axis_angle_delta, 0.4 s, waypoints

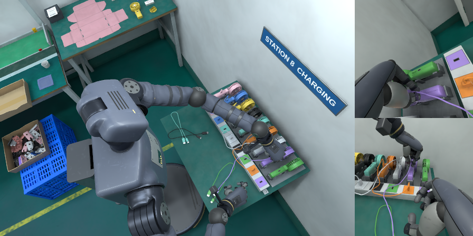R 394 -141 117, 10 56 -82, 99 0 12, 12, tips 18 28 106, 17 66 108, 7 44 74, -10 41 66, -21 40 59. L 613 -68 101, 13 6 -99, -47 88 -1, 0, tips 12 -39 125, 17 -52 126, 7 -44 68, -10 -41 60, -22 -40 55. Base. Camera 234 -307 1224, -1 47 -88, 96 -25 -14

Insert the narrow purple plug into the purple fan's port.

right position: -2.0 0.1 -1.2; rotation: -0.16 0.25 -0.96 10.7; gripper: 1.3; thumb: 0.0 0.0 0.0; index: 0.0 0.0 0.0; middle: 0.0 0.0 0.0; ring: 0.0 0.0 0.0; little: 0.0 0.0 -0.1
left position: 0.0 0.0 0.0; rotation: 0.88 0.47 0.03 0.3; gripper: 1.0; thumb: 0.3 0.9 -0.1; index: -0.3 -1.4 -0.1; middle: 0.0 0.0 0.6; ring: 0.0 0.0 0.3; little: 0.0 0.2 0.4
base: 0.0 0.0 0.0
